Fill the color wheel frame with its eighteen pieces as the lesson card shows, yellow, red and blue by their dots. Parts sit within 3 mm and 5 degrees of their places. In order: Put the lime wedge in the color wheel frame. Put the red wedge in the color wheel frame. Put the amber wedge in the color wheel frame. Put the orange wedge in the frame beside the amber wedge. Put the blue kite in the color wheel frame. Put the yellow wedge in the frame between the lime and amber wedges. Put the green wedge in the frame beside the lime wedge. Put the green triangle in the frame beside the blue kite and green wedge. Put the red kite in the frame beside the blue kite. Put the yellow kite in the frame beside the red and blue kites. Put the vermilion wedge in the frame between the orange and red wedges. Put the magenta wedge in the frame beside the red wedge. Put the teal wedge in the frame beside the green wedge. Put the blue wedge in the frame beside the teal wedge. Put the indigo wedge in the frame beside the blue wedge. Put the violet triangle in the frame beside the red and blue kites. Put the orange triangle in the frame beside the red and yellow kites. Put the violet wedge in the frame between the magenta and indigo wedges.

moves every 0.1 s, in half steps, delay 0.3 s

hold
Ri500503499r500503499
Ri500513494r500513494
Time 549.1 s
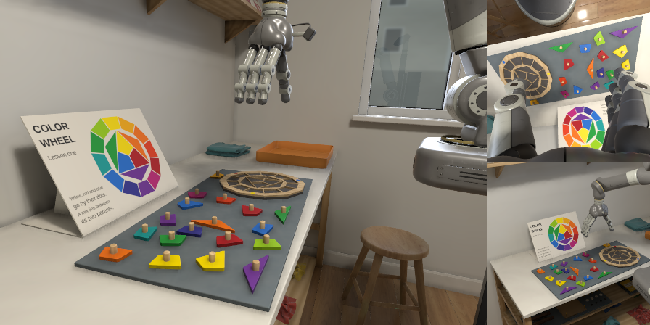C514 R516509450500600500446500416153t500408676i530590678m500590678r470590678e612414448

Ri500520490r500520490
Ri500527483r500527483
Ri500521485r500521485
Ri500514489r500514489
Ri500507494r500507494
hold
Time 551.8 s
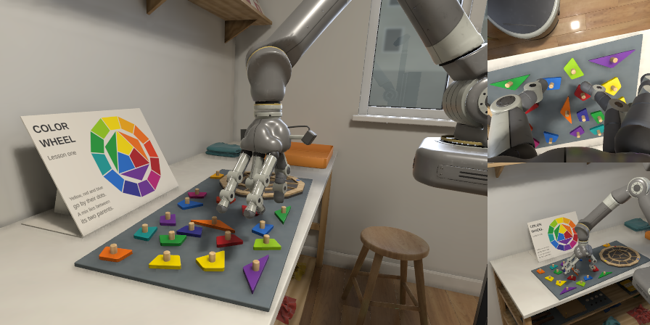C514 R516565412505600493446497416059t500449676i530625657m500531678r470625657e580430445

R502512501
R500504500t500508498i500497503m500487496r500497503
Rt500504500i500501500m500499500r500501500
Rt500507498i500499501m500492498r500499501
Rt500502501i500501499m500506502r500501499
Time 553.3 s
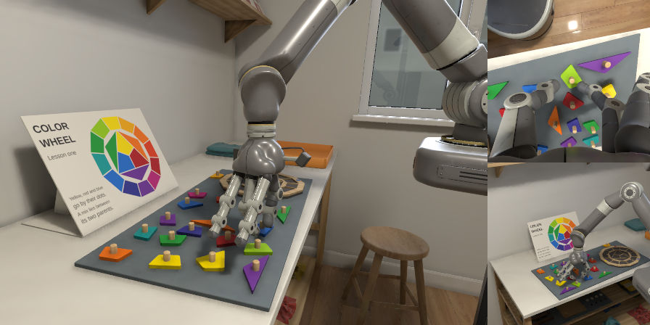C514 R511574405505600492446496416032t500471676i530623659m500526678r470623659e572436441

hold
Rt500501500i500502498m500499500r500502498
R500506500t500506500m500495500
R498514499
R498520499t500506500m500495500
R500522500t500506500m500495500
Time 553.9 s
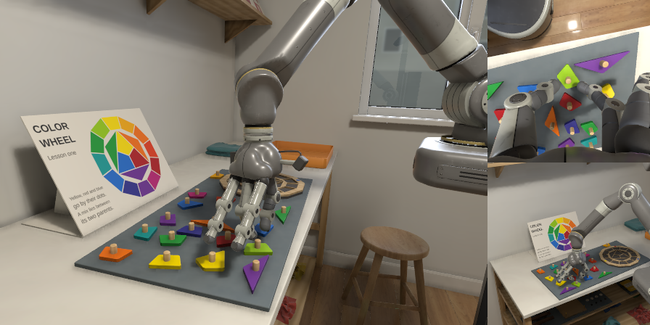C514 R510575404505600492446496416031t500472676i530623659m500526678r470623659e571437441

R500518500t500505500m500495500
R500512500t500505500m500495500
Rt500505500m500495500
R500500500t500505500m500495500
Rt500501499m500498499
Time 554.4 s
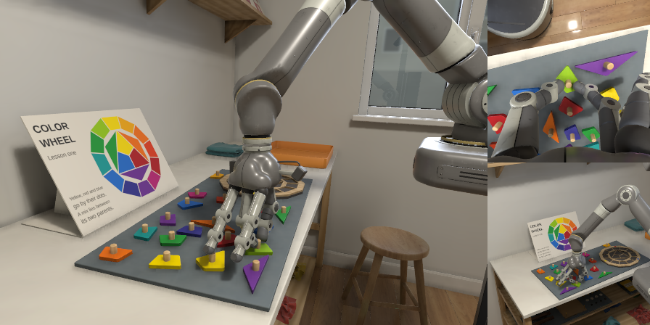C514 R510580404505600492446496416014t500481676i530622659m500518678r470622659e568440440

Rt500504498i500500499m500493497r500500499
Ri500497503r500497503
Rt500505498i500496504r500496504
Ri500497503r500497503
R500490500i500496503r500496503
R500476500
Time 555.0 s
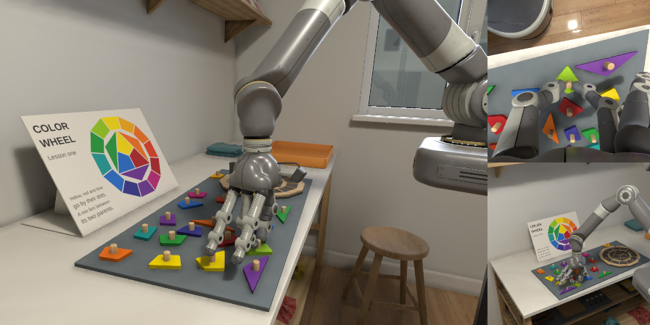C514 R510580404505600492446496416009t500483676i530619662m500515678r470619662e568440440

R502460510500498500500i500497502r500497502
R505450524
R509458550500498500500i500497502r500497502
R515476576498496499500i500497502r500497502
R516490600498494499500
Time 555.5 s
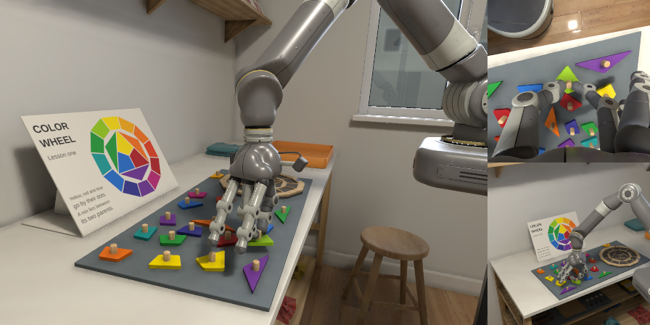C514 R510574405505600492446496416009t500483676i530613666m500515678r470613666e571438441

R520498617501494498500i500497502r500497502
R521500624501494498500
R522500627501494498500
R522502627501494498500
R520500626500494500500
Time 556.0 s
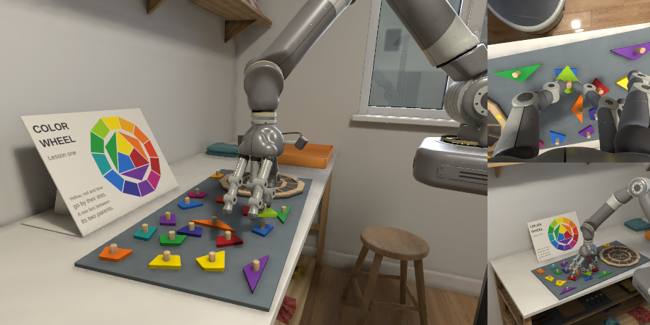C514 R515569431505600492450495413009t500483676i530609669m500515678r470610669e579431453

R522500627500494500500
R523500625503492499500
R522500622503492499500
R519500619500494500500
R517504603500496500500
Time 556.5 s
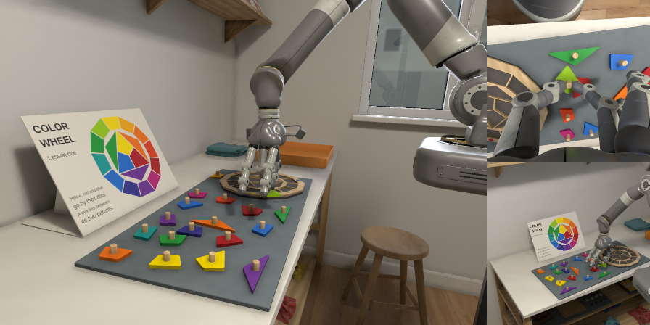C514 R521569466506599492456495410009t500483676i530609669m500515678r470609669e586430468

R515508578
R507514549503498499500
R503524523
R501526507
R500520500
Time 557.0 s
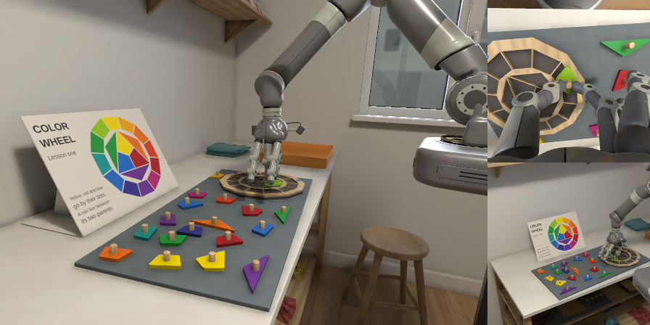C514 R525570493506599492460495408009t500483676i530609669m500515678r470609669e590433481

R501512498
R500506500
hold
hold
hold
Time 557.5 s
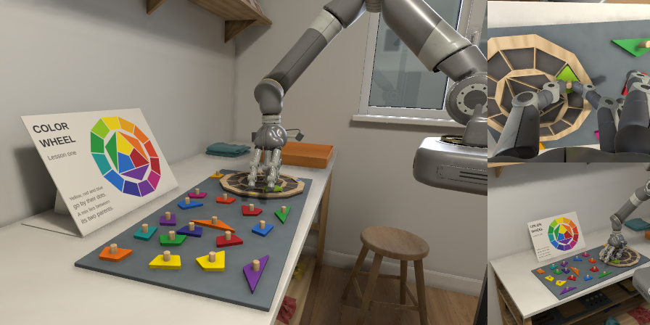C514 R526576495507599493461496408009t500483676i530609669m500515678r470609669e588436483

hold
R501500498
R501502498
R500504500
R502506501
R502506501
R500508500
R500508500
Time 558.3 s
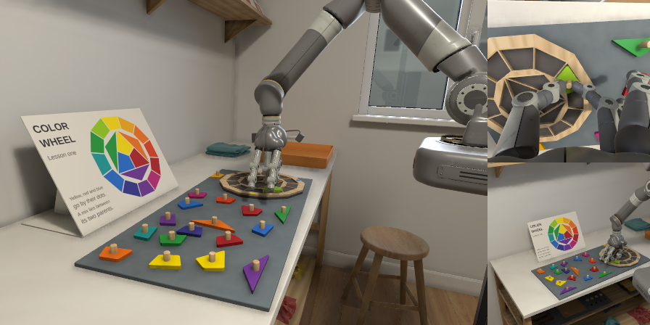C514 R526576495507600493461496408009t500483676i530609669m500515678r470609669e588436483

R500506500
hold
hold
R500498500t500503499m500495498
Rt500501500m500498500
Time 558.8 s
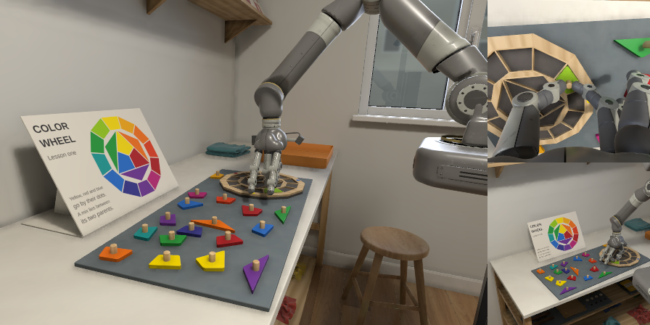C514 R526578495507600493461496408009t500484676i530609669m500515678r470609669e587437484

R502498501t500499500m500501500
R500494500t500498500m500502500
R500478500t500496500m500503500
R499462497t500495500m500504500
R495460485t500490500i500508495m500509500r500508495
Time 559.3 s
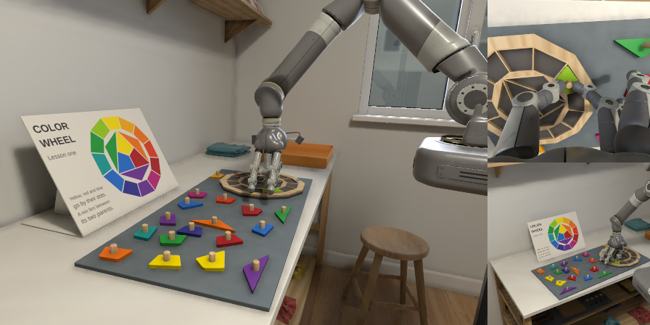C514 R526578495507600493461496408011t500483676i530609669m500517679r470609669e587437484

R487470469i500512491r500512491
R476484444i500512491r500512491
R469496419i500508493r500508493
R462500399500498500500i500505496r500505496
R457500391i500503497r500503497
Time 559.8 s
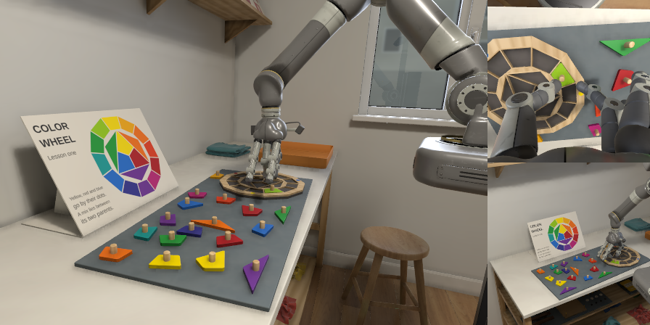C514 R524569490506600493461496408029t500473676i530617663m500525678r470617663e590433480

R456500388i500505496r500505496
R457500386500498500500
R457500386i500502498r500502498
R457498386499498502500e465512448
R459500387e465516448
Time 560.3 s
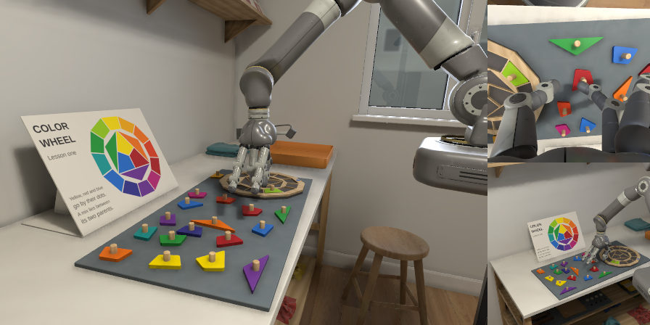C514 R513569461507600493462496408032t500472676i530623658m500527679r470623658e582434470

R458500389499498502500e465522450
R457502391e464524452
R461506397498498499500e463528454
R468514417
R476522440499498502500
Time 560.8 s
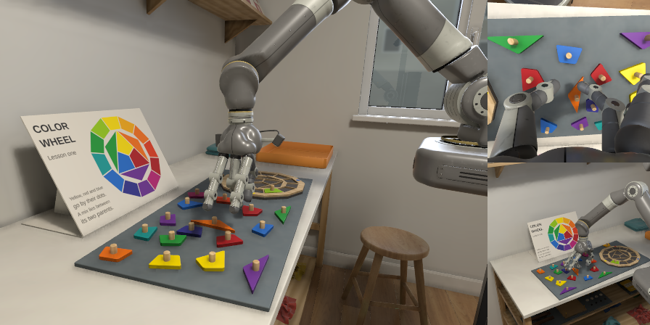C514 R501569430507600493463496407032t500472676i530624657m500527679r470624657e572438455

R488522467
R497516488
R498508499
hold
hold
